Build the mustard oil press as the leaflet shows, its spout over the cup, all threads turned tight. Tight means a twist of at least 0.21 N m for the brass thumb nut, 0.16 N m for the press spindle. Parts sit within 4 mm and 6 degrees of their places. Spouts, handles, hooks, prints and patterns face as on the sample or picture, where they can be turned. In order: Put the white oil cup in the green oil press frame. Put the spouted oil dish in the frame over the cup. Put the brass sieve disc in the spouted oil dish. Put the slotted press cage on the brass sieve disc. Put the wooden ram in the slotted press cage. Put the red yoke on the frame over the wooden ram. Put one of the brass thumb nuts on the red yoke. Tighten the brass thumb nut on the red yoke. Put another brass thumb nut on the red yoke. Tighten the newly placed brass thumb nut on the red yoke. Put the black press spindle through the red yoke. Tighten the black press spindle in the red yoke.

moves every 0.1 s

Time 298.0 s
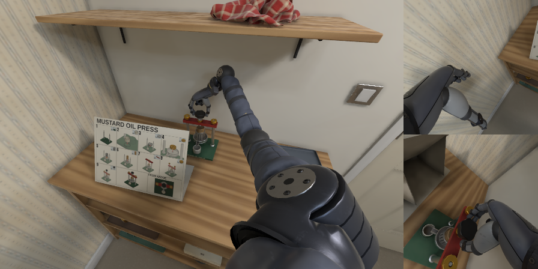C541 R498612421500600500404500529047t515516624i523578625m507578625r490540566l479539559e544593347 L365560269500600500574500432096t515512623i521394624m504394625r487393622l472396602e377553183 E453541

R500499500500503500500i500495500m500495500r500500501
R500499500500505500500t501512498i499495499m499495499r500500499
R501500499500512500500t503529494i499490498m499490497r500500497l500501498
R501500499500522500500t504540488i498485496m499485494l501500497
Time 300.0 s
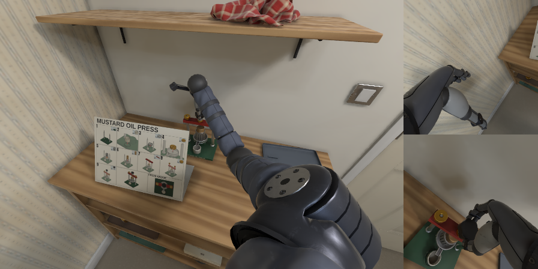C541 R498612420499600501524499597042t511517624i524574625m506575625r490543556l478542551e532605339 L365560269500600500574500432096t515512623i521394624m504394625r487393622l472396602e377553183 E453541

R500499501499515499500t511533491
R500499501500514499500t511532491i497486497m500485495
R500499500500513500500t512530492i497487497m500487496
R500499500500511500500t513527494i497488498m499488497
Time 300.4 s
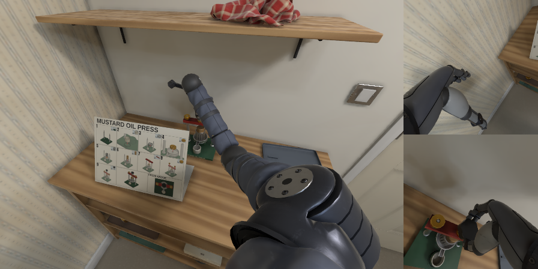C541 R498612420500600500542500591042t509517624i525574625m507575625r490543556l478542551e528604340 L365560269500600500574500432096t515512623i521394624m504394625r487393622l472396602e377553183 E453541

R500499500500509500500t514526495i497489498
R501500500500507500500t515525495i497490498m499488497
R501500500500505500500t516523495m499489497
Rt516522495i497491498
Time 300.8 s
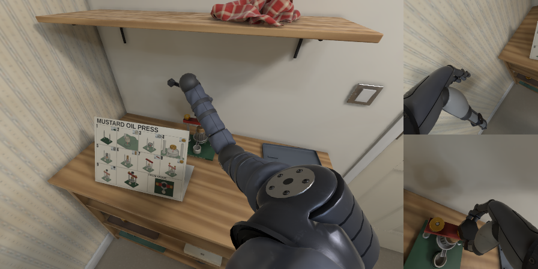C541 R498612421500600501550500587043t511517624i525574625m507576626r490543556l478542551e526603340 L365560269500600500574500432096t515512623i521394624m504394625r487393622l472396602e377553183 E453541

hold
Rt515527493i497488497m499487496
Rt515531492i497486497m499486495
Rt512524495i497489498m500489497
R501499500t504508499i499497499m500496499
Rt500499500i500501500m500501500
R501498500t500498500i500502500m500502500
R500496500t500497500i500503500m500504500
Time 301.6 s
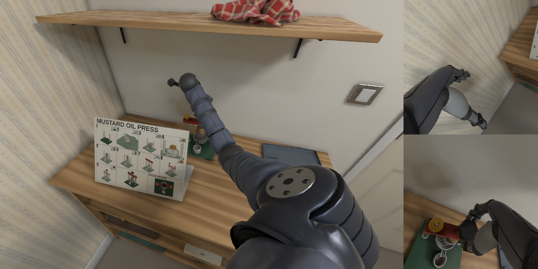C541 R498612420500600500550500586046t511515624i525575625m506576625r490543556l478542551e526603340 L365560269500600500574500432096t515512623i521394624m504394625r487393622l472396602e377553183 E453541

R500488499t500497500i500504500m500505500
R500480498t502489500i500511500m500511500r500500503l500498504
R501477493500496500500t503486500i499515500m500514500r500499504l500499503
R503477486499492500500t503490500r500498507l501498505
